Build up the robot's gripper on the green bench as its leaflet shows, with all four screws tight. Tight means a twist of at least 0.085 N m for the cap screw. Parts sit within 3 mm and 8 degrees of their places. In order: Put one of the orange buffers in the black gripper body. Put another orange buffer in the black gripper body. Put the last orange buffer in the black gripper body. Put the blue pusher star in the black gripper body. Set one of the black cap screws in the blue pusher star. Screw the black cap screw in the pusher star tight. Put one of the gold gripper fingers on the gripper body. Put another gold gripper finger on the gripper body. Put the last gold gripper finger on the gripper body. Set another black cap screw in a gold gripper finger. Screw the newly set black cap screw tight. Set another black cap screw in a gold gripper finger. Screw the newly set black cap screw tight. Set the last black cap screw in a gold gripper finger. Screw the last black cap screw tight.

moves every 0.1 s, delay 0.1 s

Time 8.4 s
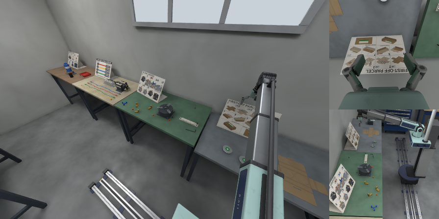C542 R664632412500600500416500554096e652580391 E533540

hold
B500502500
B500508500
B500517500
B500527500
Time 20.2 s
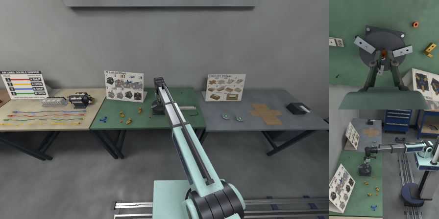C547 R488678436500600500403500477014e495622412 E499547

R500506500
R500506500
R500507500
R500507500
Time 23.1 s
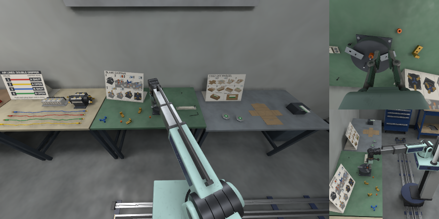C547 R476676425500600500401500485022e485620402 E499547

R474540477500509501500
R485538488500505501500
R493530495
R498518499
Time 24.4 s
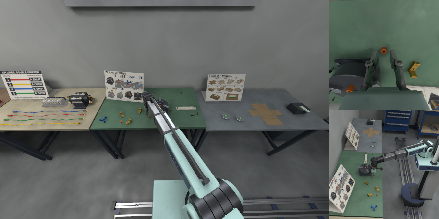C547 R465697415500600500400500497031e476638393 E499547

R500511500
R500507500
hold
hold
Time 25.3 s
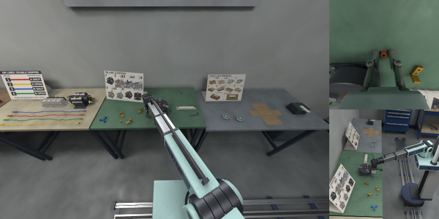C547 R465701416500600500400500497017e476642393 E499547

hold
hold
R500500500500500500495
hold
hold
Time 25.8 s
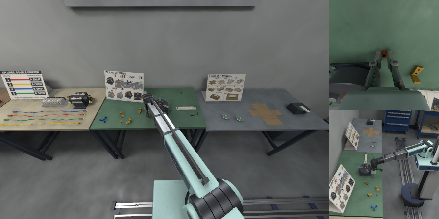C547 R465701416500600500400500497014e476642393 E499547

R500491500
R500479500
R501462502500494500500
R503449505500486500500
R510441516500473500500
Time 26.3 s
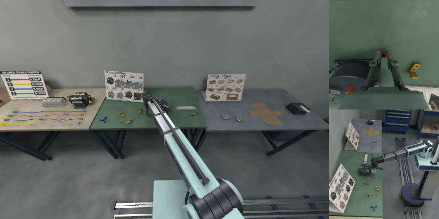C547 R464692415500600500400500495014e475631393 E499547

R517441529500463500500
R526454546500455499500
R531471557500453499500
R533488560500459499500
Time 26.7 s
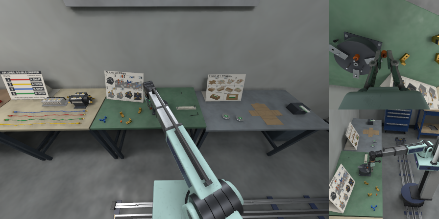C547 R470676424499600500409500458014e480620401 E499547

R530498555500469500500
R522506540500482500500
R514510526
R507509513
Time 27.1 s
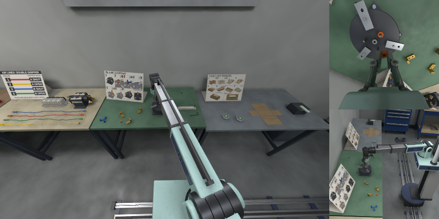C547 R480672443500600499433499426014e488617421 E499547

hold
hold
hold
hold
R499502500
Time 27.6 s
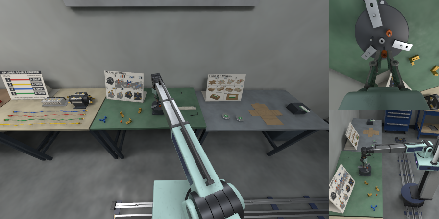C547 R482675446500600500435500424014e489619423 E499547

R499503500
R499504500
R499504500
R500505500
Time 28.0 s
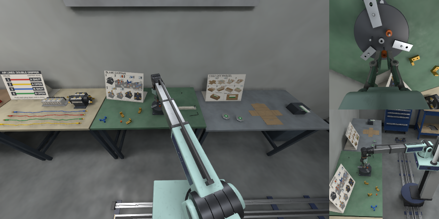C547 R481677446500600500435500424014e489620423 E499547

R500506500
R500507500
R500508500
R500507500
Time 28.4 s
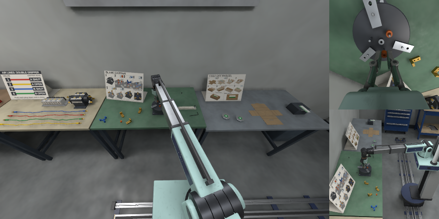C547 R481679446500600500435500424014e489622423 E499547

R500506500
R500506500
R500506500
R500507500
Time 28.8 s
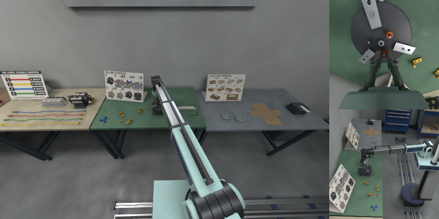C547 R481681446500600500435500424014e489624423 E499547

R500507500
R500507500
R500506500
R500505500
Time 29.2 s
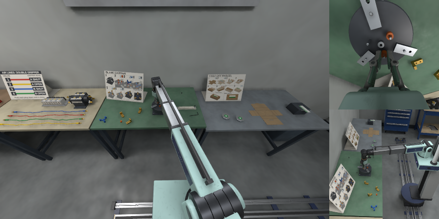C547 R481683446500600500435500424014e489626423 E499547

hold
hold
R500501500500500500510
R500501500500500500507
hold
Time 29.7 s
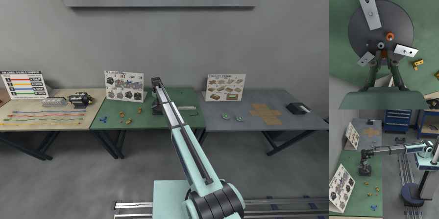C547 R481684446500600500435500424017e489627423 E499547

hold
hold
hold
R500492500
R498484499
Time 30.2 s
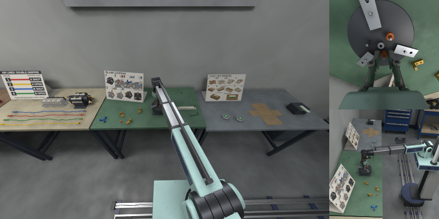C547 R481684446500600500435500424022e489627422 E499547

R491475495500499500500
R480474489500497500500
R463481481500494500500
R448494473500490500509
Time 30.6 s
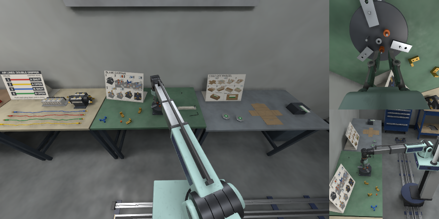C547 R478676444500600500434500425022e486620420 E499547

R438505468500486500500
R435511467500483500500
R436513467500481500500
R436514467500480500500
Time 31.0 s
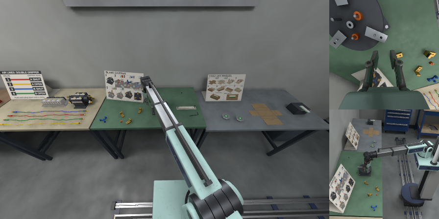C547 R457677433500600500450500414031e465622409 E499547

R436514466500479500500
R435513466500479500500
R435513467500479500500
R435514467500480501500
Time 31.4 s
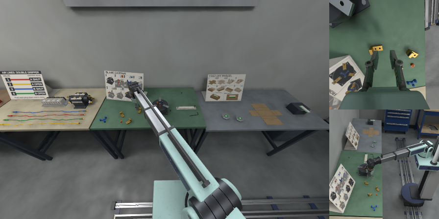C547 R437682423501600500470501405031e450625402 E499547

R436515467499481501500
R438515467499483501500
R443515470500486500500
R450515474500490500500
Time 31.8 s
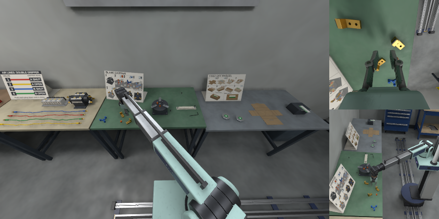C547 R415687411500600500493500400031e431629392 E499547

R462515480500494500500
R474514487
R486509493
hold
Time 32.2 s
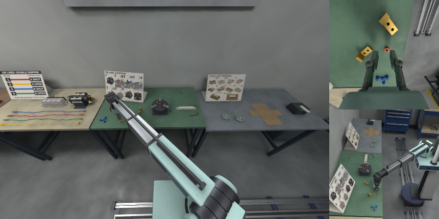C547 R400692404501600500502500400031e417634385 E499547

hold
R500500500
hold
R500501500
R501504499
R501509498
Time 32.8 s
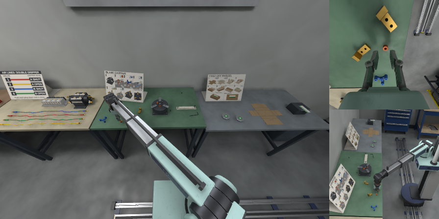C547 R399693403500600500502500400031e416635385 E499547

R501512497
R501513497
R501513498
R501513499
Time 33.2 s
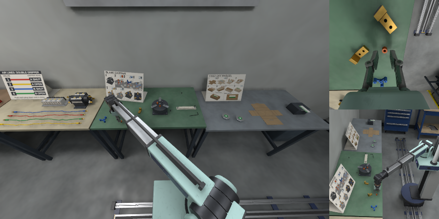C547 R399697402500600500502500400031e417639384 E499547

R500512500
R500510500
R500506500
R500503500
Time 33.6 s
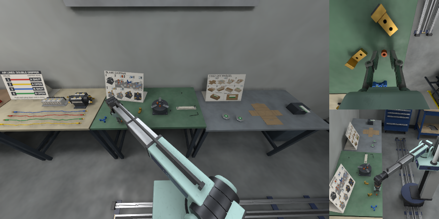C547 R399701402500600500502500400031e417641384 E499547

hold
hold
R500500500500500500480
hold
hold
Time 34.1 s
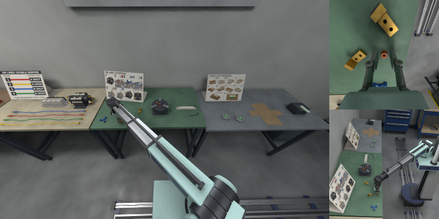C547 R399701402500600500502500400030e417642384 E499547

hold
hold
hold
R500500500500500500495
hold
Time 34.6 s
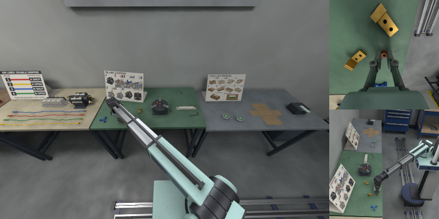C547 R399701402500600500502500400014e417642384 E499547

hold
R500492500
R503483501
R513473506500499500500
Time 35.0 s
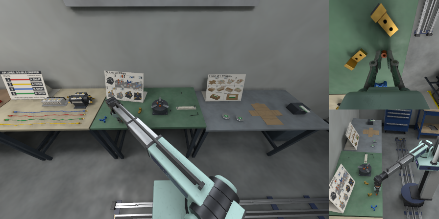C547 R398699403500600500501500400014e415640384 E499547

R527469513500498500500
R543471520500497500500
R555475526500496500500
R562479528500495500500
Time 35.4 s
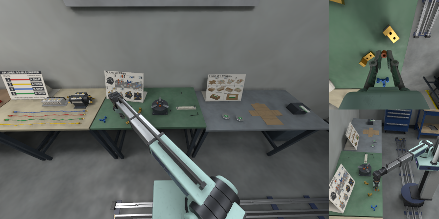C547 R412689408500600500505500400014e428631389 E499547

R565482530500494500500
R565484530500493500500
R565484530500492500500
R565485530500492499500
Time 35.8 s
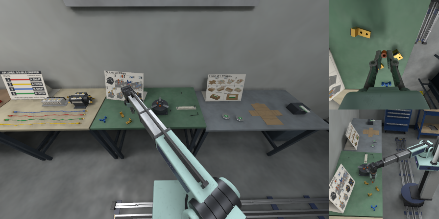C547 R434683418499600500513500401014e448626398 E499547

R565485530500492499500
R565485530500493499500
R565484530500493500500
R565484530500493500500
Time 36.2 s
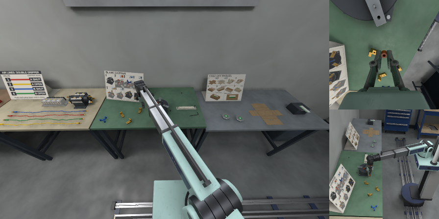C547 R454678428500600500521500402014e463623404 E499547

R565484530501493500500
R565486530501493499500
R563488530501494499500
R558493527500496499500
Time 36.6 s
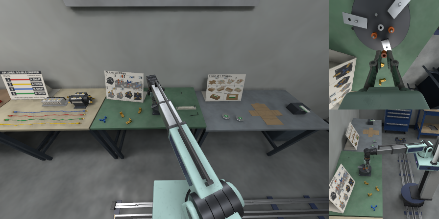C547 R479673440500600500531500405014e488617416 E499547

R549500523500497500500
R534508516
R520513509
R508511504500500499500
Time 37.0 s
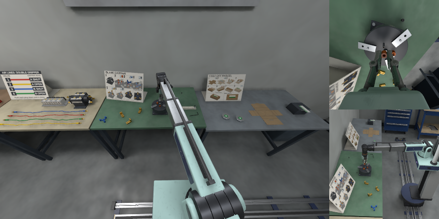C547 R493674446499600500533500406014e500618422 E499547

R503506501
R501502501
hold
hold
hold
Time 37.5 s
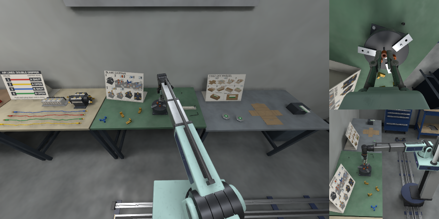C547 R494676447500600500533500406014e500620422 E499547

R500501500
R500503500
R500504500
R500505500
R500505500
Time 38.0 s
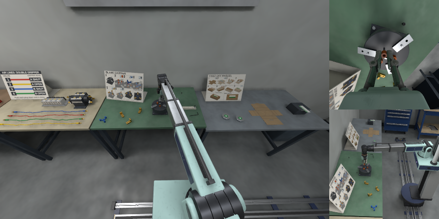C547 R494677447500600500533500406014e500620422 E499547

R500506500
R500506500
R500508500
R500507500
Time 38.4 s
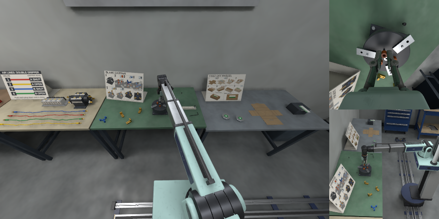C547 R494679447500600500533500406014e500622422 E499547

R500507500
R500506500
R500506500
R500506500
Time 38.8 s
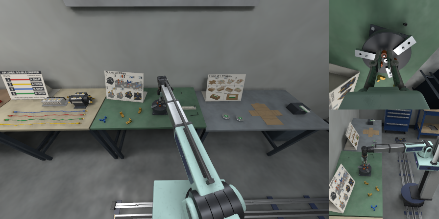C547 R494681446500600500533500406014e500624422 E499547

R500507500
R500507500
R500507500
hold
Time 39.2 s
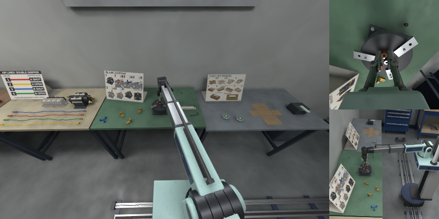C547 R494683447500600500533500406014e500626422 E499547

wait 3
R500501500500500500510
R500501500500500500507
hold
hold
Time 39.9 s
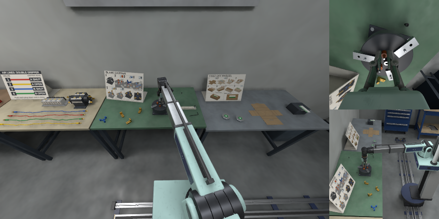C547 R494684447500600500533500406015e500627422 E499547

hold
hold
R500491500
R499482499
R490470497
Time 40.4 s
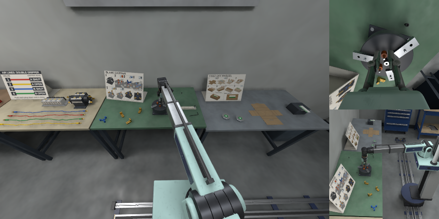C547 R494684446500600500533500406022e500627422 E499547

R478466494500500500540
R458473489500501500540
R441487484500502500540
R429500480500502500540
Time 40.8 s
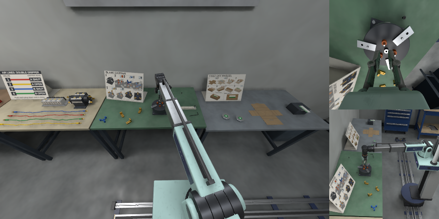C547 R485673444500600500532500405028e489617419 E499547

R426508479500503500540
R426511479500503500517
R426512479500503501500
R426512479500503501500
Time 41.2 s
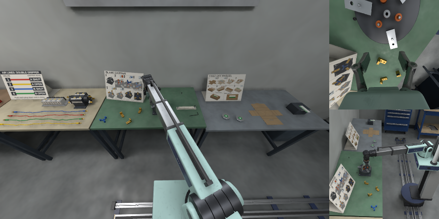C547 R460675437501600500529500404078e467619413 E499547

R426513479500504501500
R426513479500504500500
R426513479500504500500
R426513479500504500500
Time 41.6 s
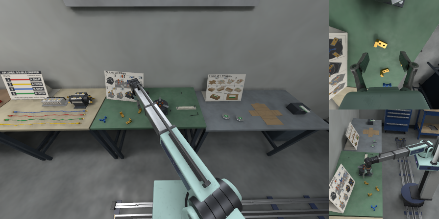C547 R437679430500600500525500403078e450622409 E499547

R426512479500504501500
R426513480500503501500
R426513480499503501500
R426513479499503500500
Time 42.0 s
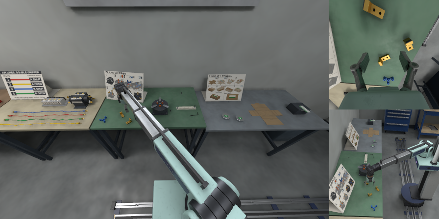C547 R411683423500600501521501402078e426626403 E499547

R426512479500503500500
R426512479500503500500
R428513479500503501500
R433514481
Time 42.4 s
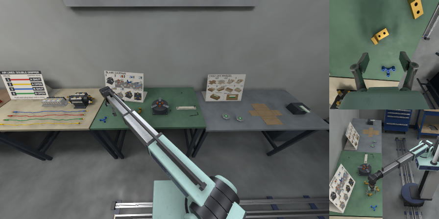C547 R382688415501600500517500401078e397631396 E499547

R441514483500502501500
R455514487
R469514491
R484510496
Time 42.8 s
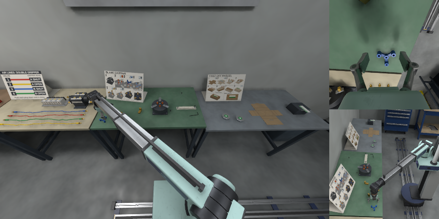C547 R363693409500600500515500401078e381636392 E499547

hold
hold
hold
R501509499500499500500
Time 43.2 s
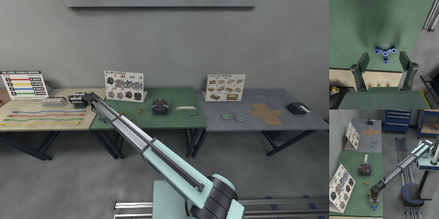C547 R360695408500600500515500401078e379637392 E499547

R502517498500498500500
R502521498
R501517499
hold
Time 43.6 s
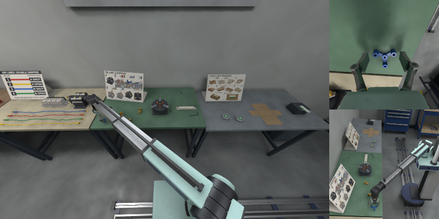C547 R359699409500600500515500401078e378640392 E499547

R500504500
hold
hold
R500500500500500500480
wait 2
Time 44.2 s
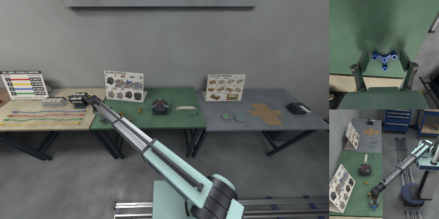C547 R361702408500600500516500401078e380643392 E499547

hold
hold
hold
R500500500500500500494
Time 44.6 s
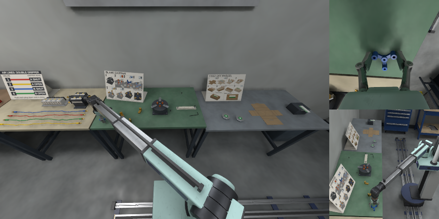C547 R361702408500600500516500401063e380643392 E499547

hold
hold
R501491500
R504482501
R517472504500501500500
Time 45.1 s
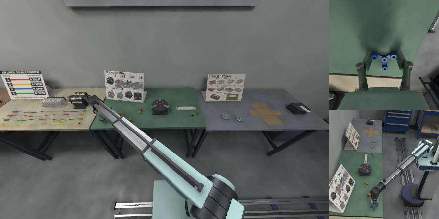C547 R360698409500600500515500401063e379639392 E499547

R532470508500503500500
R550473512500505500500
R562477515500507500500
R569483517500509500500
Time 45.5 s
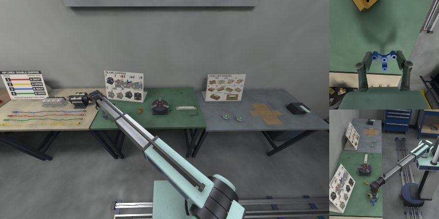C547 R374688412500600500510500400063e392631395 E499547

R571486518500510500500
R571487518500511500500
R572487518500512499500
R572487518500512499500
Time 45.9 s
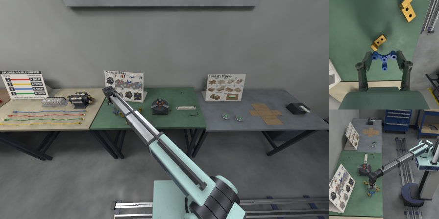C547 R399684418499600500497500400063e415626399 E499547

R572488519500513499500
R571488518500513500500
R571488518500513500500
R571487518500513500500
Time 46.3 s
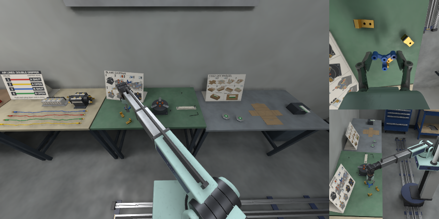C547 R425681424500600500483500401063e440624404 E499547

R572487518500513500500
R572487518500513499500
R572487518500512499500
R571487518500512499500
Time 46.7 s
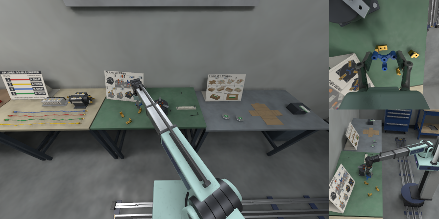C547 R449675430500600500467500406063e460619408 E499547

R571488518500511500500
R572489518500510500500
R570491518500509500500
R564495516500507499500
